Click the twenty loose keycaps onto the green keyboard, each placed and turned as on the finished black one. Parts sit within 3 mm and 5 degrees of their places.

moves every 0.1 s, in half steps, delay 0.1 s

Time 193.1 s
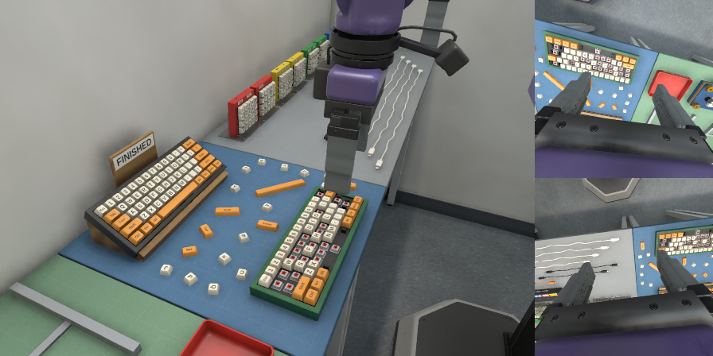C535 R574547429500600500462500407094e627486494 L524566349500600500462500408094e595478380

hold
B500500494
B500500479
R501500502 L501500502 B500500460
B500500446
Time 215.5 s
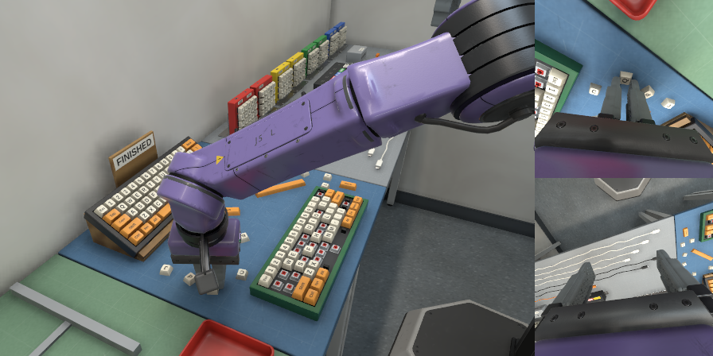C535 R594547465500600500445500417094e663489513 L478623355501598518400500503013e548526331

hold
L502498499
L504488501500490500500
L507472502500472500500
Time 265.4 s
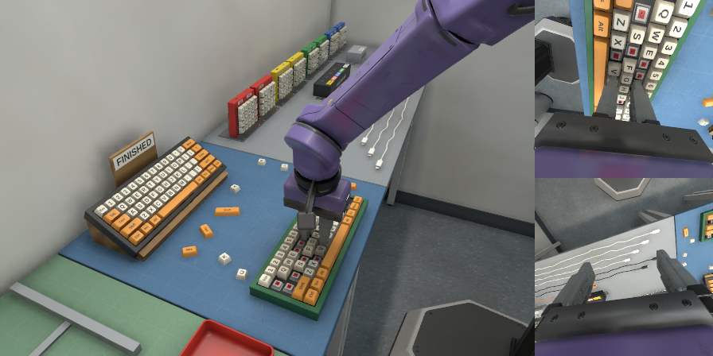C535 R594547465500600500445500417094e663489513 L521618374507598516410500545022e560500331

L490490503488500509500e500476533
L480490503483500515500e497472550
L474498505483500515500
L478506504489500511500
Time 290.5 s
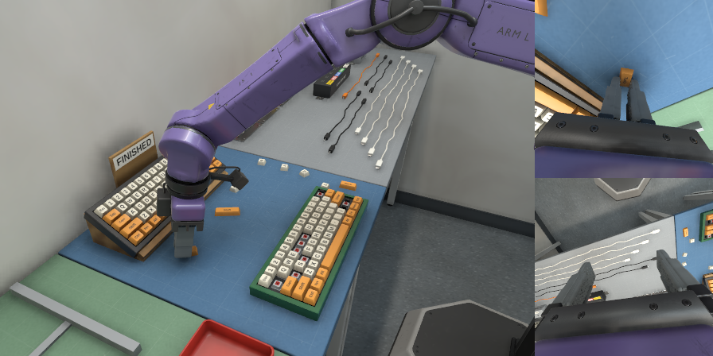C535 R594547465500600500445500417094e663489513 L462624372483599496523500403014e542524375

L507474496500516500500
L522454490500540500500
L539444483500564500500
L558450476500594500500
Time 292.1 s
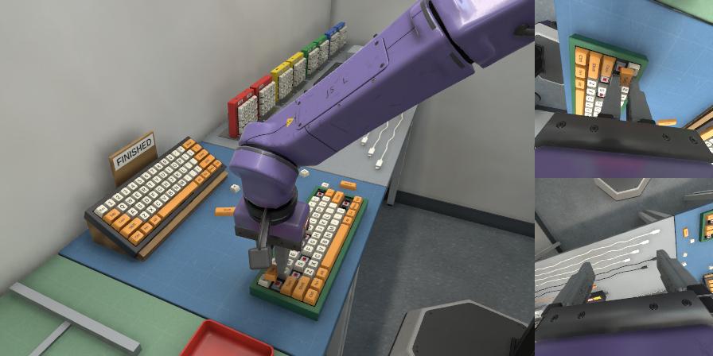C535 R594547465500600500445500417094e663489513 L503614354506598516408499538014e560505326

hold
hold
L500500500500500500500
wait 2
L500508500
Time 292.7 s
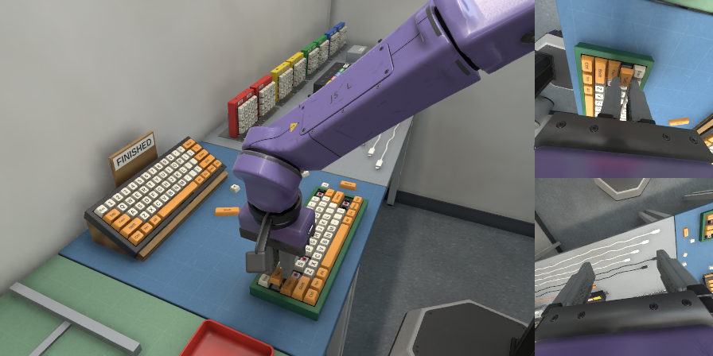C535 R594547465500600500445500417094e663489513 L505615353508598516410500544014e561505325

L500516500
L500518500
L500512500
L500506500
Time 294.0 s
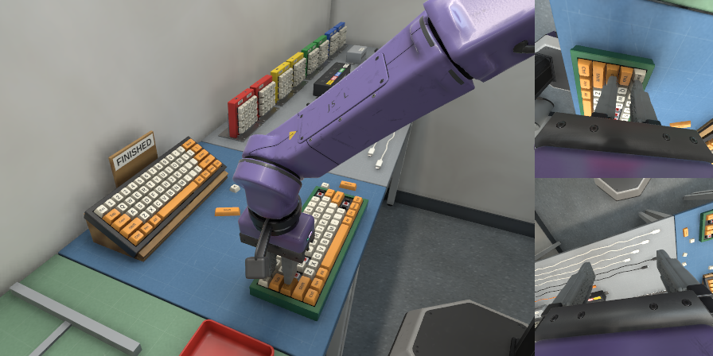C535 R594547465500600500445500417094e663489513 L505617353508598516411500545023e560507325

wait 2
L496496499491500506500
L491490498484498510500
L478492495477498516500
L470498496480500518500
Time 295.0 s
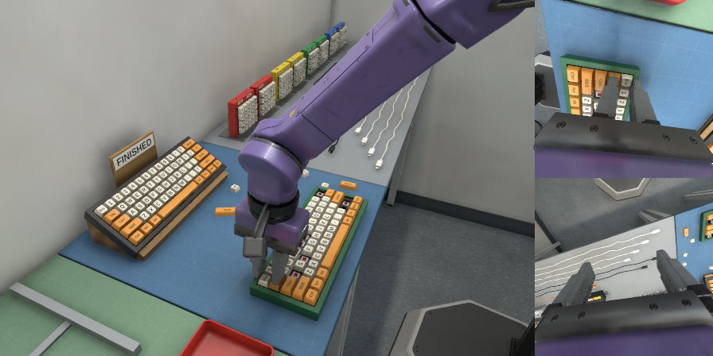C535 R594547465500600500445500417094e663489513 L500618352496600501410496544022e557501335

L501522498
L499522498
hold
L499520498
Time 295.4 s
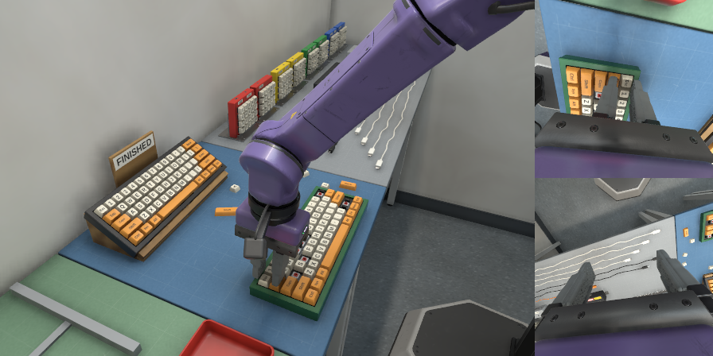C535 R595547465499600500445500417094e663489513 L500618353496600501411496545022e557502335

hold
L499516498
L498494501502498499500
L496470509502494499500
L485450545504474499500
L476444589506450498500
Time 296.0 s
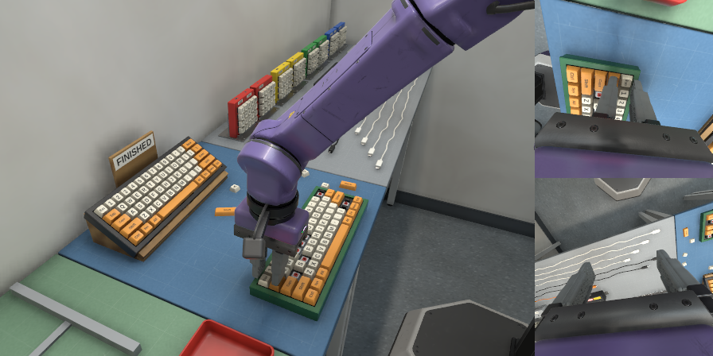C535 R594547465500600500445500417094e663489513 L500617353497600502410496544022e558501335

L464460638509424496500
L455482667511408495500
L449496681514398496500
L447502682515396500500
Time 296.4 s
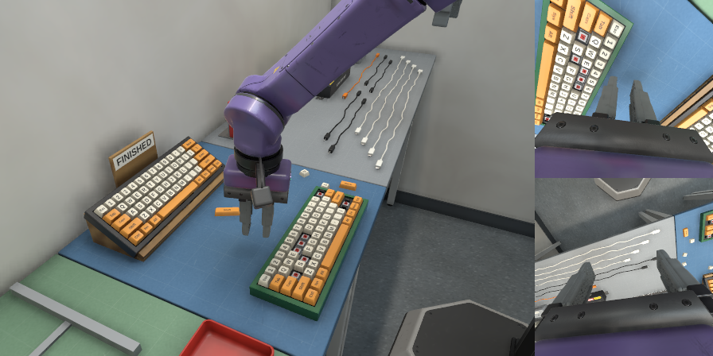C535 R595547465500600500445500417094e663489513 L494609373497600505400497505022e554498350

L449504681515396502500
L452510676516398504500
L457528658514408505500
L464548630510422506500
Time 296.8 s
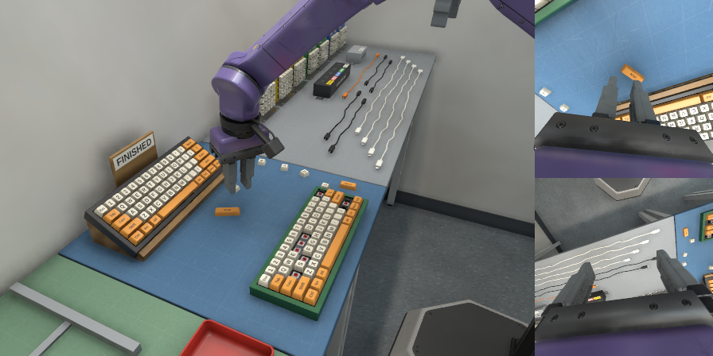C535 R594547465500600500445500417094e663489513 L486610401493599509413498451022e550504375

L476564583505450505500
L488564540503474505500
L494548510503492503500
L498528499
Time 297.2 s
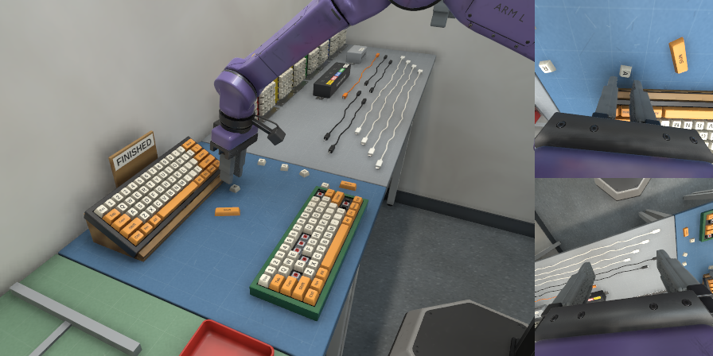C535 R594547465500600500445500417094e663489513 L480620423487599509443500418022e550515391

hold
L499504498
hold
hold
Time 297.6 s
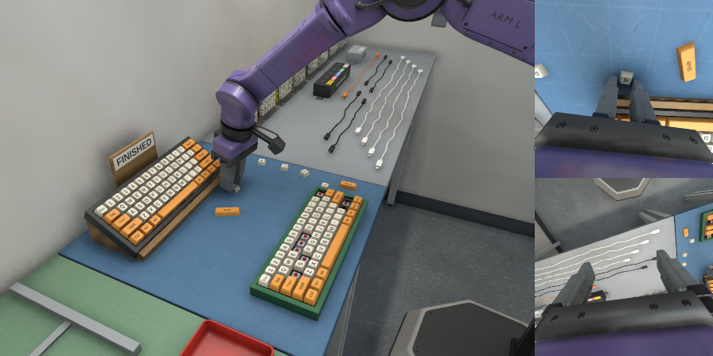C535 R594547465500600500445500417094e663489513 L480624423486598510443500418022e549518391

hold
L500500500500500500489
L500500500
hold
hold
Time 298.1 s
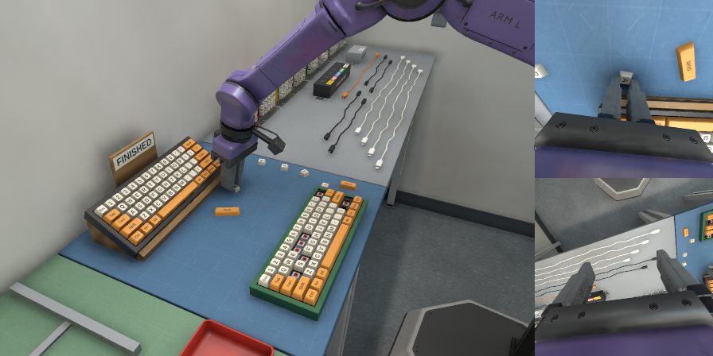C535 R594547465500600500445500417094e663489513 L480624423486598510443500418014e549518391

hold
L499494498
L502484493500504500500
L513468472500518500500
L527454445500536500500
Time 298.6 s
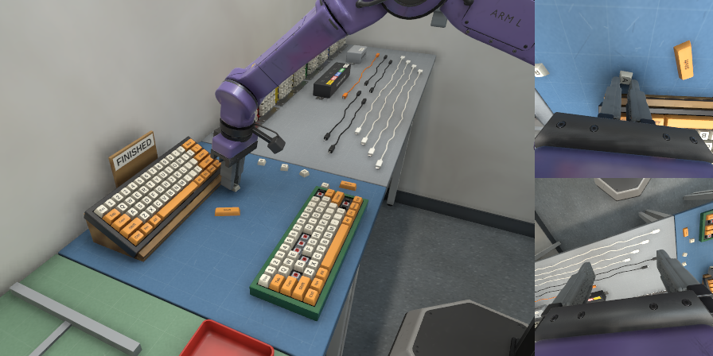C535 R594547465500600500445500417094e663489513 L480623423486598510443500418014e549517391

L547448403500562500500
L564450367500582500500
L578464343500598500500
L584478333498606499500
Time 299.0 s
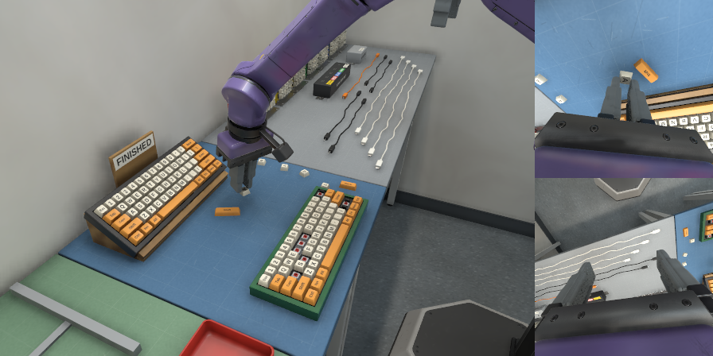C535 R594547465500600500445500417094e663489513 L488613405490598515416499446014e550504375

L587492330498608499500
L587500330498606499500
L582508342499600498500
L573516361498588499500
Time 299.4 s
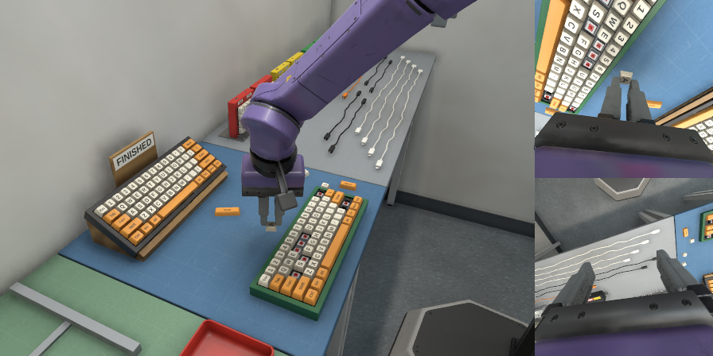C535 R594547465500600500445500417094e663489513 L503611375500598518400499508014e556498343

L552520399498562499500
L531520438498538499500e516510465
L513514472e502504493
hold
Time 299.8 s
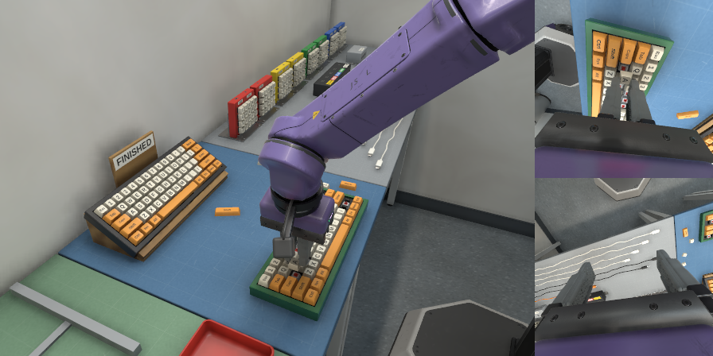C535 R594547465500600500445500417094e663489513 L512614358507598517410499543014e563501326

hold
hold
hold
L499508498
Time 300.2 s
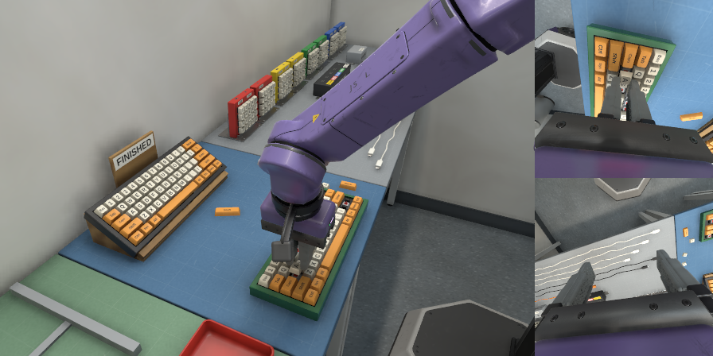C535 R594547465500600500445500417094e663489513 L512615358508598516410500544014e563501327

L500514500
L502516499
L502512499500502500500
hold
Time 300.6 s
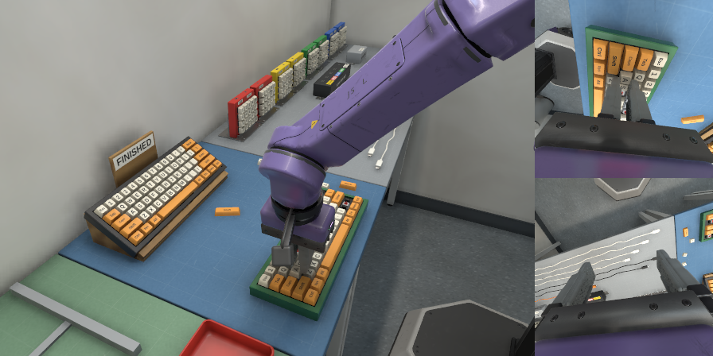C535 R594547465500600500445500417094e663489513 L512617358508598516410500544014e562502327

L500502500
hold
hold
L500500500500500500508
hold
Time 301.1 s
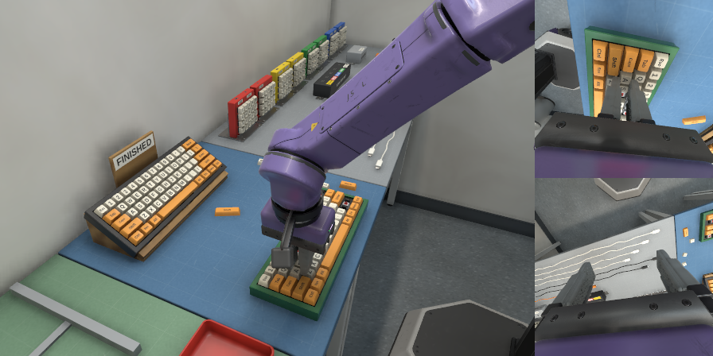C535 R594547465500600500445500417094e663489513 L512617357508598516411500545014e562502327

hold
hold
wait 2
L496496501493500504500
L492490500486498510500
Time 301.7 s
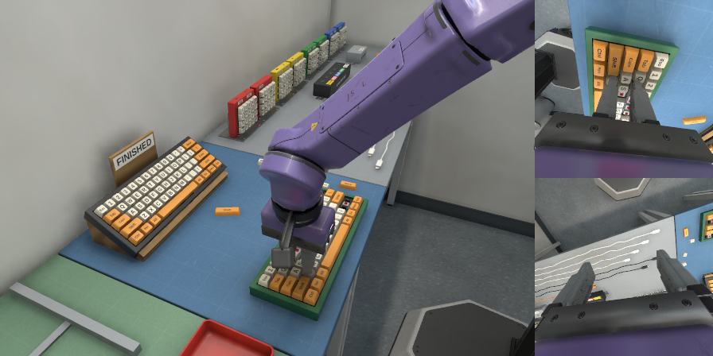C535 R594547465500600500445500417094e663489513 L512617357508598516411500545022e562502327

L480492503481498515500
L474498505484500517500
L478506504489500511500
L488510501
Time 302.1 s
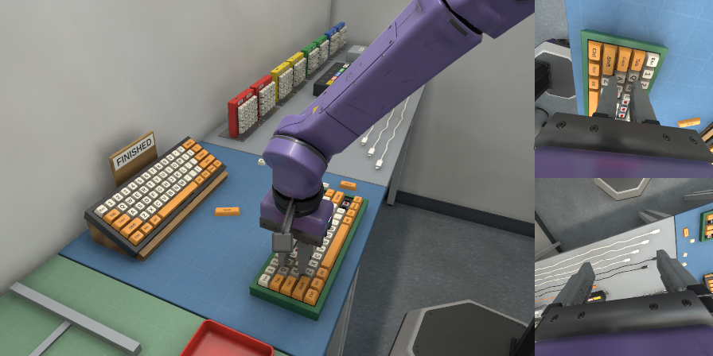C535 R594547465500600500445500417094e663489513 L510616358500600507410497544022e561498334

L498518499
L500522500
L502522499
hold
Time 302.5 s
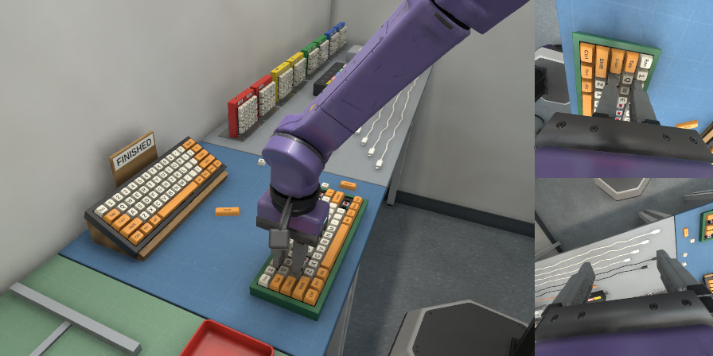C535 R595547465500600500445500417094e663489513 L508618358498600504411496545021e559498337

hold
hold
hold
L501494502
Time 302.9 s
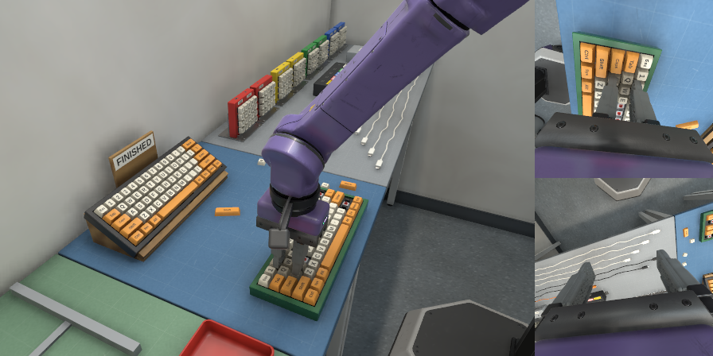C535 R595547465500600500445500417094e663489513 L508618358498600504411497545022e559498337

L499470511
L495452543504498499500
L492446581504496499500
L490462627505494497500
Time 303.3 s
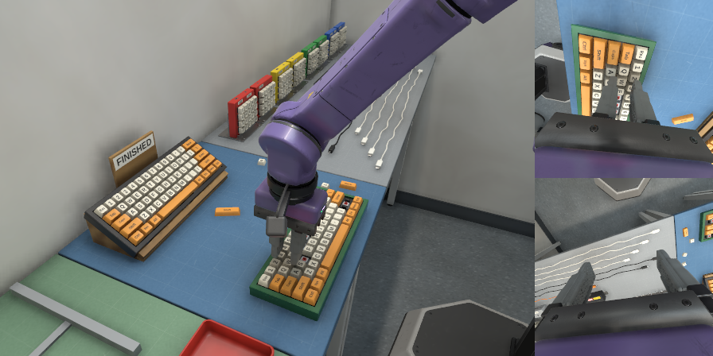C535 R594547465500600500445500417094e663489513 L507613362499600505410497544022e561496337

L484480657505492497500
L479496677507490494500
L478500684507490494500
L481500685509490496500
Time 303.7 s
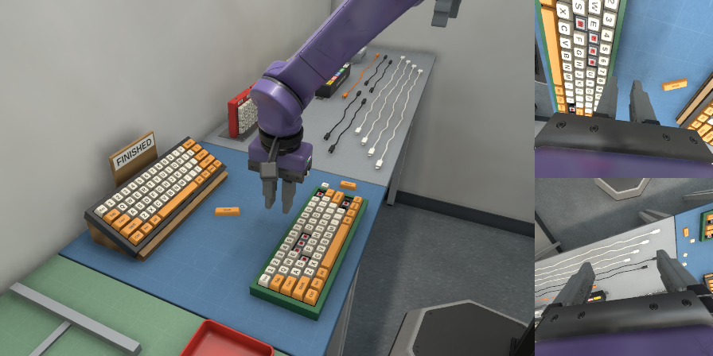C535 R594547465500600500445500417094e663489513 L504609389501600507408498539022e556495351

L483498685509490496500
L482498683509490496500
L480500683509492496500
L481510677509492496500
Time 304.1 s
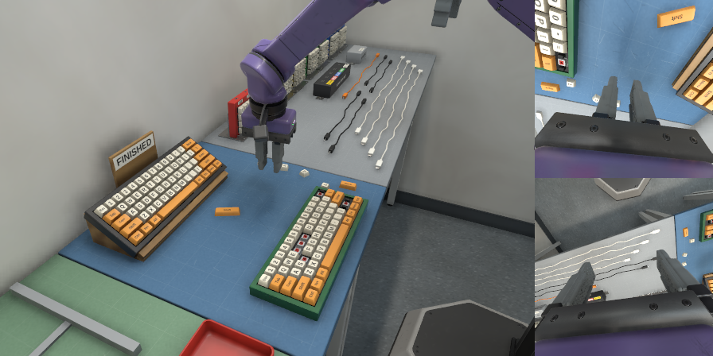C535 R595547465500600500445500417094e663489513 L502609418503599511406499534022e551502370

L481524664510492497500
L487552623506494498500
L490572579504496499500
L495572536
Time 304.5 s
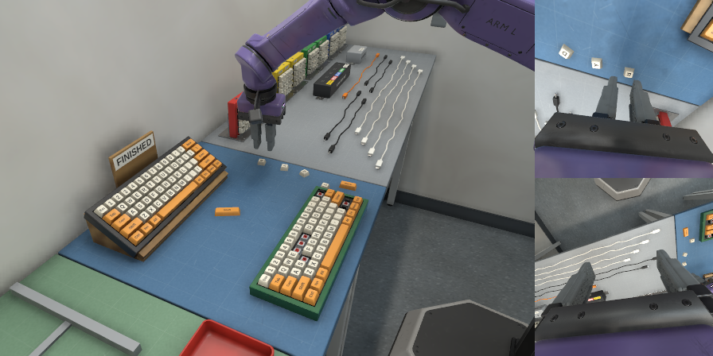C535 R594547465500600500445500417094e663489513 L499613447505599515405500530022e548516389

L495552512502498501500
L496526499
hold
hold
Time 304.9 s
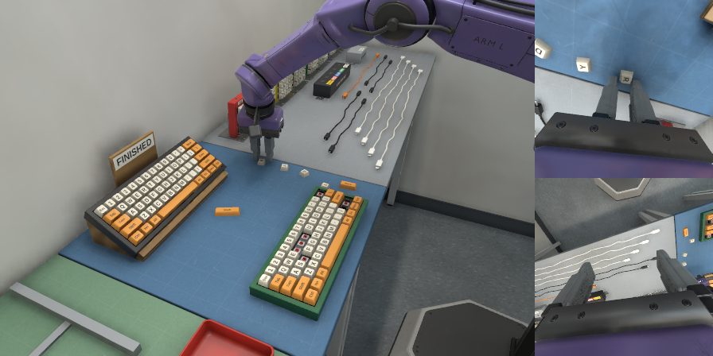C535 R594547465500600500445500417094e663489513 L498623452505599516404501529022e547526393

hold
hold
hold
hold
L500500500500500500489
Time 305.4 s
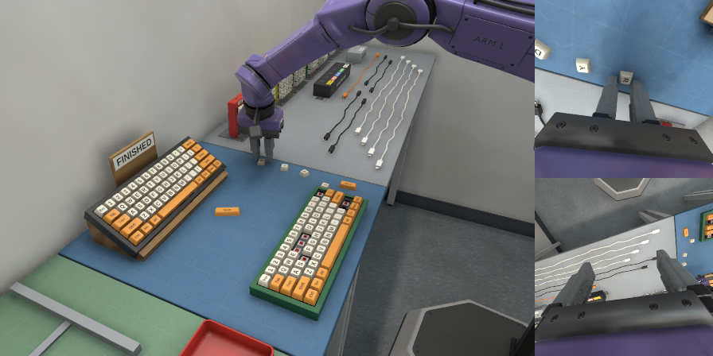C535 R594547465500600500445500417094e663489513 L498624451505599516404500529022e547526393

hold
hold
hold
L501496498
L501488496
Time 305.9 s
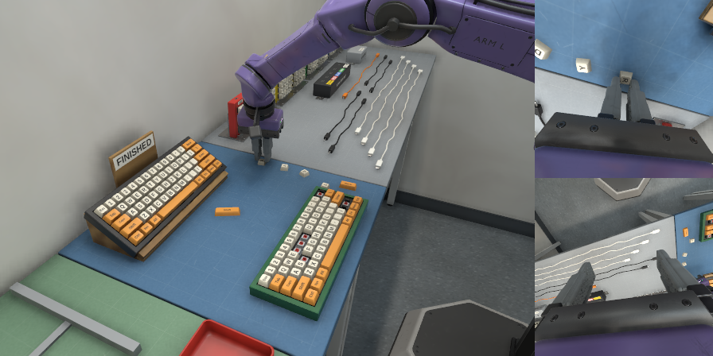C535 R594547465500600500445500417094e663489513 L498624451505599516404500529014e547526393

L505470472500502500500
L513450432500504500500
L522436387500506500500
L530434349500510500500
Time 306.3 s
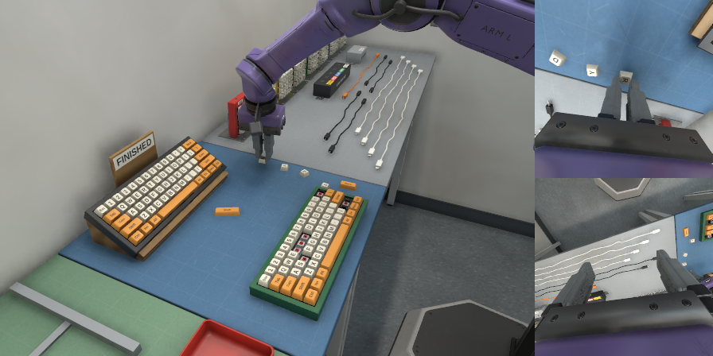C535 R594547466500600500445500417094e663489513 L499618444505599516405500530014e547520389

L534444325500512500500
L538462316499512498500
L540482316499512498500
L538494316499512498500
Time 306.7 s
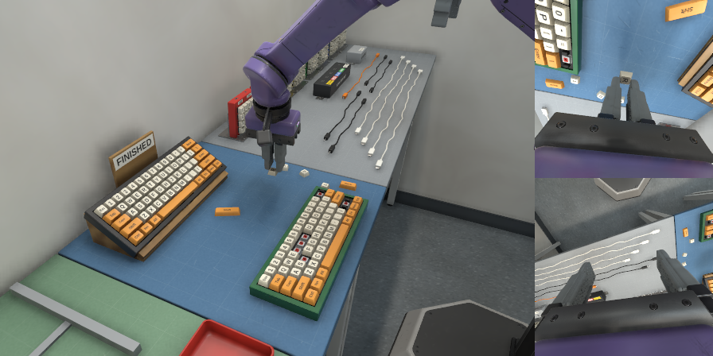C535 R594547465500600500445500417094e663489513 L505608414505598517407499536014e550502366

L537506319498512499500
L537520320498510499500
L534532348498510499500
L525538390
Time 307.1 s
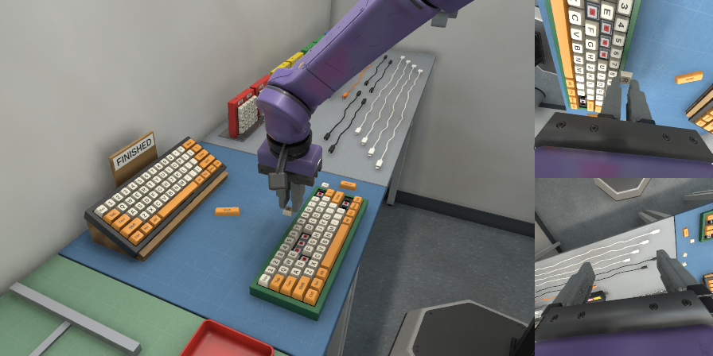C535 R594547465500600500445500417094e663489513 L512610383507598517409499542014e557497342

L514532436498504499500
L505520472498502499500
hold
L499500498
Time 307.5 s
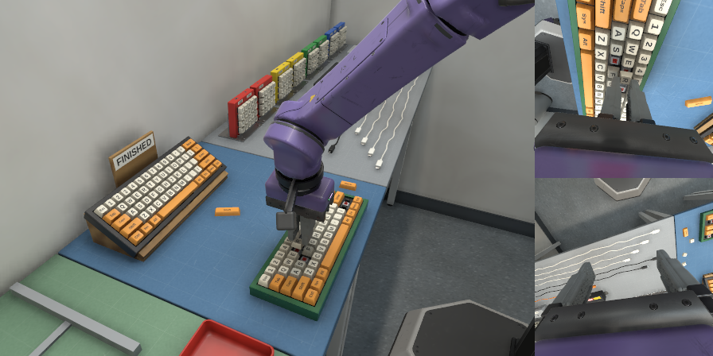C535 R594547465500600500445500417094e663489513 L514615372508598516410500544014e560500333

hold
hold
hold
L500508500
